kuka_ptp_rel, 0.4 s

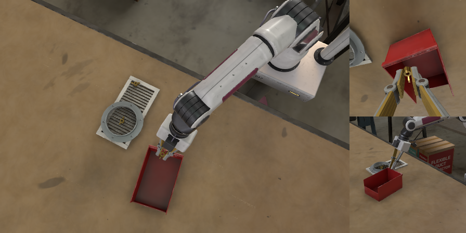R joints 22 36 68 2 53 -20, 678 -264 140, 39 -13 -91, 9 99 -10, 15. Camera 751 -194 985, -23 -11 -97, -45 89 1

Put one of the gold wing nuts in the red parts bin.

PTP_REL {A1 -0.93, A2 0.51, A3 -0.90, A4 -0.58, A5 0.36, A6 1.01}
GRIP(0.0)
